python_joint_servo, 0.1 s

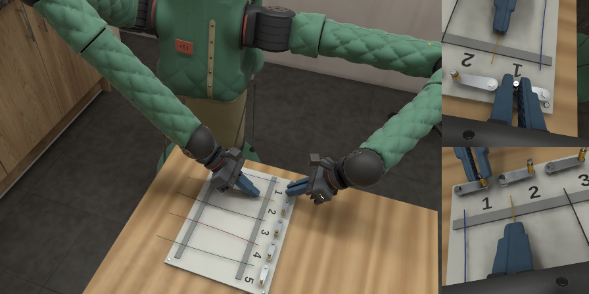R joints 126 3 -132 114 140 7 160, 614 280 823, 11 76 -64, 99 -14 0, 0. L joints 105 82 -108 118 133 -68 107, 594 377 838, -10 -70 -70, -99 13 0, 8. Torso joints 457. Base. Camera 1289 332 1679, -68 -15 -71, -22 98 1
right.servo_j([2.206, 0.044, -2.308, 1.991, 2.436, 0.121, 2.799])
right.gripper.move(0.000)
left.servo_j([1.825, 1.434, -1.877, 2.051, 2.315, -1.192, 1.874])
left.gripper.move(0.008)
torso.move(0.457)
base.move(0.000, 0.000, 0.000)

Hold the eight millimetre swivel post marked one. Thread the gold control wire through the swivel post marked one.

right.servo_j([2.209, 0.043, -2.305, 1.992, 2.439, 0.116, 2.802])
left.servo_j([1.823, 1.427, -1.875, 2.043, 2.323, -1.204, 1.859])
left.gripper.move(0.000)
